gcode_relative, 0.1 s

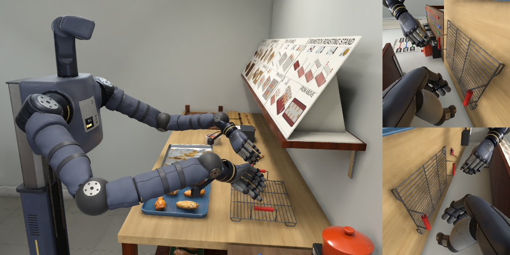R 732 -171 1008, 79 -3 -61, 4 100 0, 28, tips 15 25 124, 21 68 125, 4 68 125, -12 69 122, -27 71 109. L 744 130 1007, 79 -3 -62, 4 100 0, 28, tips 15 -25 124, 21 -68 125, 4 -69 126, -12 -69 122, -27 -71 109. Base. Camera 619 -1050 1471, -11 96 -28, 99 11 1

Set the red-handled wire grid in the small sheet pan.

T1 G91 G1 X4.5 Y0.0 Z-8.5 A0.0 B0.0 C0.0 S27.3
T2 G91 G1 X4.5 Y0.0 Z-8.7 A0.0 B0.0 C0.0 S28.4
